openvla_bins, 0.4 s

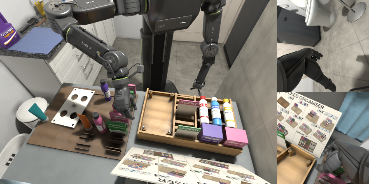R -17 78 576, 38 61 69, -18 79 -59, 17, tips 12 18 105, 13 60 105, 5 37 63, -9 34 55, -18 33 50. L 504 -44 1340, -22 22 95, -88 37 -29, 81, tips 13 10 103, 18 -89 104, 3 -90 105, -11 -90 102, -24 -88 86. Base. Camera 1428, -4 -63 -78

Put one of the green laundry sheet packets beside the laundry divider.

87 147 134 130 126 125 55 128 128 128 128 128 128 128 128 128 128 128 128 128 128 128 128 128 128 128 128 128 255 128 128 128 128 128 128 128 128 128 128 128 128 128 128 128 128 128 128
